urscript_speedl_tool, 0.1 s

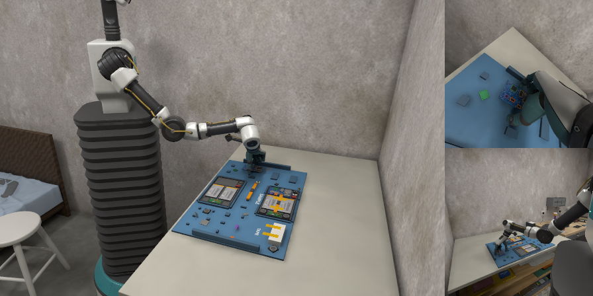R 138 659 1266, 0 100 0, 36 0 93, 48, tips 15 4 124, 15 90 125, 6 43 75, -10 41 66, -21 40 59. Base. Camera 682, 0 40 91, 100 0 0

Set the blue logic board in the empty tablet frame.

speedl(in_tool([0.001, 0.000, 0.030, 0.00, 0.00, 0.00]), a=5)
rq_move(146)
set_thumb([0.000, 0.020, -0.040])
set_index([0.010, 0.000, -0.010])
set_middle([0.000, 0.000, 0.000])
set_ring([0.000, 0.000, 0.000])
set_little([0.000, 0.000, 0.000])
set_base([0.000, 0.000, 0.00])
